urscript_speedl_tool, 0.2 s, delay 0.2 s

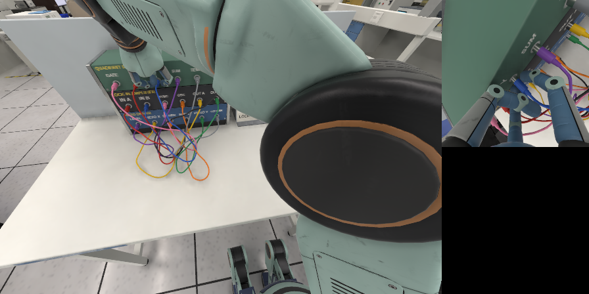R -192 199 443, -11 80 59, 15 60 -78, 26, tips 0 28 102, 15 9 146, -15 9 146. Base. Head -9 49. Camera 1276, 0 75 66, 100 0 0

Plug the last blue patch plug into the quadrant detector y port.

speedl(in_tool([-0.001, 0.000, -0.050, 0.00, 0.00, 0.00]), a=5)
rq_move(209)
set_thumb([0.000, 0.000, 0.000])
set_index([0.000, 0.000, 0.000])
set_middle([0.000, 0.000, 0.000])
set_base([0.000, 0.000, 0.00])
set_head([0.00, 0.00])
